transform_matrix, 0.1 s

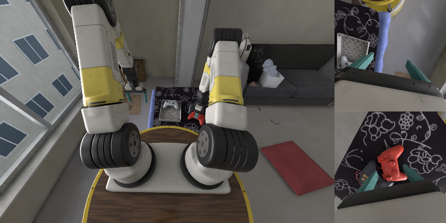R 592 -262 101, 15 -9 -98, -85 49 -18, 86. L 566 233 261, 0 0 -100, 0 100 0, 110. Camera -56 1 840, 67 1 -75, 2 -100 0
right matrix: -0.501 -0.852 0.149 0.592 -0.865 0.493 -0.093 -0.262 0.006 -0.176 -0.984 0.101; gripper: 0.086
left matrix: -1.000 0.000 -0.002 0.566 0.000 1.000 0.000 0.233 0.002 0.000 -1.000 0.261; gripper: 0.110

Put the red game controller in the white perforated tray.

right matrix: -0.498 -0.855 0.144 0.596 -0.867 0.489 -0.093 -0.264 0.009 -0.172 -0.985 0.076; gripper: 0.088
left matrix: -1.000 0.000 -0.001 0.566 0.000 1.000 0.001 0.233 0.001 0.001 -1.000 0.261
